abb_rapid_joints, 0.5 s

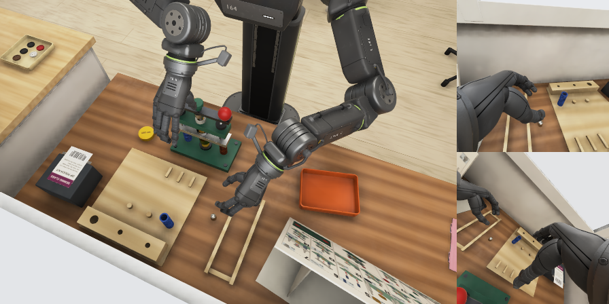R joints 119 14 -109 91 -99 69 -100, 568 17 283, 0 0 -100, 100 0 0, 81, tips 13 -10 103, 18 89 104, 3 90 105, -11 90 102, -24 88 86. L joints 51 38 -41 91 55 -56 61, 648 146 180, 13 -66 -74, -98 -20 1, 38, tips 13 -15 104, 20 -66 105, 5 -67 105, -8 -34 55, -18 -33 49. Torso joints 664. Base. Camera 850 268 798, -43 -22 -87, -41 91 -3
T_ROB_R: MoveAbsJ [118.8,13.9,-109.4,90.7,-98.9,69.0,-100.2], vmax, fine, tool0;
T_ROB_R: g_MoveTo 80.6;
T_ROB_R: Set_thumb [12.5,-10.3,103.3];
T_ROB_R: Set_index [17.7,89.0,104.3];
T_ROB_R: Set_middle [3.3,89.6,105.3];
T_ROB_R: Set_ring [-10.6,89.9,102.2];
T_ROB_R: Set_little [-23.7,87.8,85.8];
T_ROB_L: MoveAbsJ [50.8,38.4,-41.0,91.0,55.2,-56.3,60.8], vmax, fine, tool0;
T_ROB_L: g_MoveTo 38.5;
T_ROB_L: Set_thumb [12.8,-15.5,104.2];
T_ROB_L: Set_index [19.8,-66.3,105.4];
T_ROB_L: Set_middle [5.2,-66.8,104.6];
T_ROB_L: Set_ring [-8.3,-33.6,55.0];
T_ROB_L: Set_little [-18.0,-32.7,49.5];
Set_torso [663.8];
Set_base [0.0,0.0,0.0];

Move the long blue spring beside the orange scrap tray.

T_ROB_R: MoveAbsJ [118.9,13.9,-109.4,90.8,-98.8,69.0,-100.2], vmax, fine, tool0;
T_ROB_L: MoveAbsJ [55.5,19.4,-46.2,64.2,48.4,-45.3,54.6], vmax, fine, tool0;
T_ROB_L: g_MoveTo 48.6;
T_ROB_L: Set_thumb [12.9,-8.6,104.3];
T_ROB_L: Set_index [19.8,-69.7,105.1];
T_ROB_L: Set_middle [5.2,-70.2,104.8];
T_ROB_L: Set_ring [-8.3,-33.6,56.1];
T_ROB_L: Set_little [-18.0,-32.7,50.6];
Set_base [0.0,0.2,0.0];
